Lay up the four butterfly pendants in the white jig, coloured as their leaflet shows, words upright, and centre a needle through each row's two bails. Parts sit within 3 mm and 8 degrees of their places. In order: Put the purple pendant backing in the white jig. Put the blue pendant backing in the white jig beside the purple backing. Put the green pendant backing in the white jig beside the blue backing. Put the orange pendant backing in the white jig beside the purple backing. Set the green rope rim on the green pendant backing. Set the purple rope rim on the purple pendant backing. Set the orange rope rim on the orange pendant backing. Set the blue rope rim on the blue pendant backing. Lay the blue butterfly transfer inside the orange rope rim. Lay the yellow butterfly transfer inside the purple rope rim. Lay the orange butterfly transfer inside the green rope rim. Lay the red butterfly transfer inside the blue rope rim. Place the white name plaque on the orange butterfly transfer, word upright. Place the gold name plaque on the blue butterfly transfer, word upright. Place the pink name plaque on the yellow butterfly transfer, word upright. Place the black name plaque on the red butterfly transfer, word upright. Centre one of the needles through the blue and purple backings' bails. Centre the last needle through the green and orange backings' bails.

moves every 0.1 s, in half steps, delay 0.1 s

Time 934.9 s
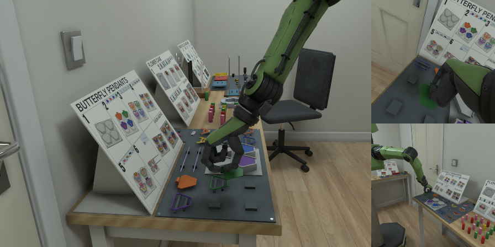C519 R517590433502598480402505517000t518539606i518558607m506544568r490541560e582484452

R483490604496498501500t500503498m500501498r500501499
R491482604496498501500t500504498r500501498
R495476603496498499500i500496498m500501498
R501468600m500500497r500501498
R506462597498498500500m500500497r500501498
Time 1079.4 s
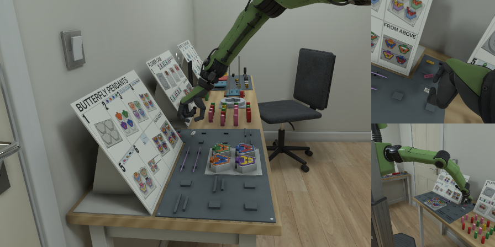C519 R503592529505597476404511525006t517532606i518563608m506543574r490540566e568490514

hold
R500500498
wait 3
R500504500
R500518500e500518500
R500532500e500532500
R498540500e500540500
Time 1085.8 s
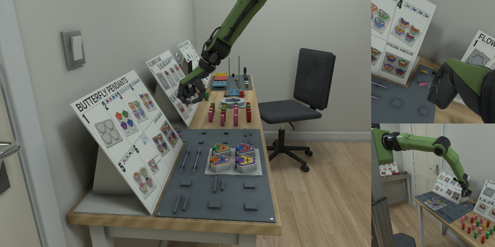C519 R503574529500599484404505529001t518534606i519556608m507545563r489543556e571471515

R515518476500498500500
R526530458500496502500
R536540437500494502500
R541544422501494504500
R540540410501494504500
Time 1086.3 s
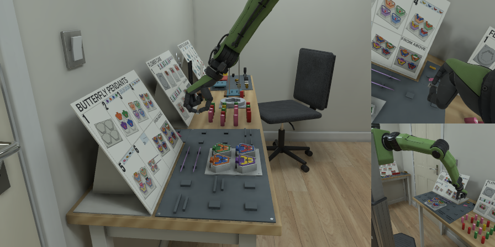C519 R510583516499599484403503526001t518534606i519556608m507545563r489543556e579477516

R537532404499492504500
R532524401499492504500
R529516402501492504500
R527508402501492504500
R523502413499492504500
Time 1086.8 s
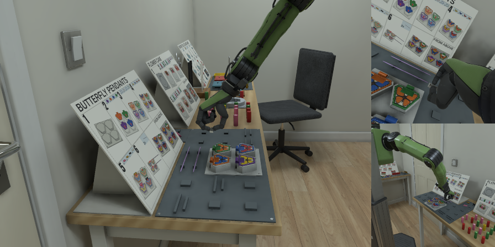C519 R519589490497599485402499519001t518534606i519556608m507545563r489543556e592489515

R515498434
R509496457498496502500
R504496481
hold
R500500500
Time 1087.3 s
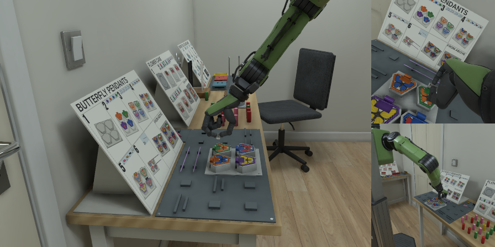C519 R521588480495599484401498516001t518534606i519556608m507545563r489543556e596494513

hold
hold
R500504500
R500516500e500516500
R500528500e496526503
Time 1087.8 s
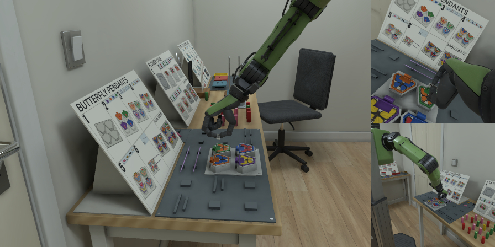C519 R521590480495599484401498516001t518534606i519556608m507545563r489543556e596495513

R500532500e495532503
R498524500e498524500
Re498510500
hold
hold
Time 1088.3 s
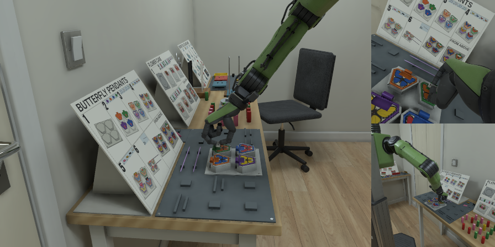C519 R521595480495599484401498516001t518534606i519556608m507545563r489543556e596500513

hold
hold
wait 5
R500504498498500500500
R502510498495500503500
R502512500
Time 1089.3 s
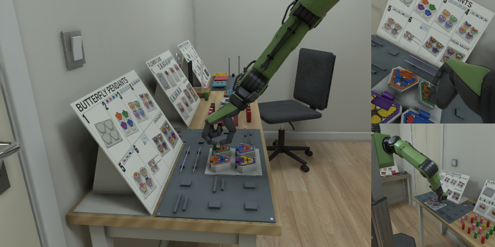C519 R521596480495598482401497516001t518534606i519556608m507545563r489543556e597502512

R500510500496500503500
hold
hold
hold
Rt500504498i501497499
Rt500501499i500499499
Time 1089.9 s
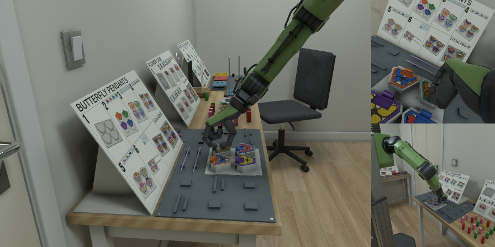C519 R521597480493598481401496516001t518534606i519556608m507545563r489543556e598503511

Rt500499500i500501500
Rt500497501i499502500
Rt500495502i499504500
Rt500498500i499505500m500499504r500499504
Rt500500499m500499506r500499505
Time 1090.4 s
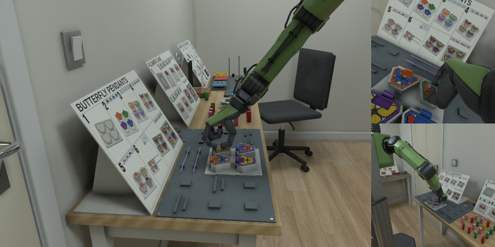C519 R521597480493598481401496516006t517531608i518559608m507545563r489543556e598503511

Rt500502499m500500506r501498506
Rm500500504
hold
hold
R497492507500500498500t500499500i500501500
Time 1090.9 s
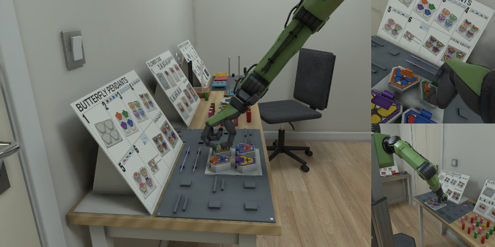C519 R521597480493598481401496516005t518532606i518562608m507544570r490541563e598503511

R492486518501500496500
R478484541m500500502r500500501
R467486566i500500499r500500502
R456480583m500500503r500500503
R449472588
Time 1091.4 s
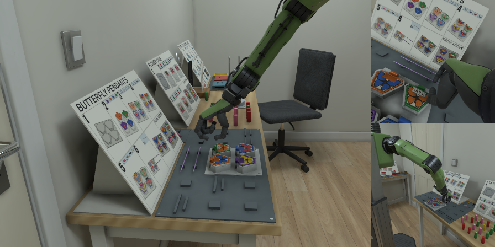C519 R514593493495598481401498516007t517531606i518562608m507543572r490541564e588493515

R445462587
R442454582502500500500
R440446574
R439440568500500498500
R437434562500498498500
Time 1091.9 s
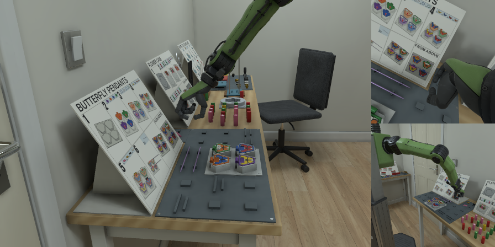C519 R498580515496598481401499515007t517531606i518563608m507543574r490541566e572479515

R435428552
R434424545
R434420536500500498500
R436418528
R439420519
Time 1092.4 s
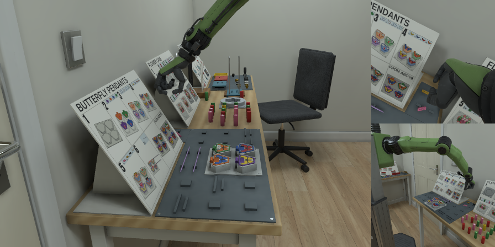C519 R481559526498598480401501514007t517531606i518563608m507543574r490541566e558467510

R451434512502498500500
R467454507
R484476501500500498500
hold
R500500500
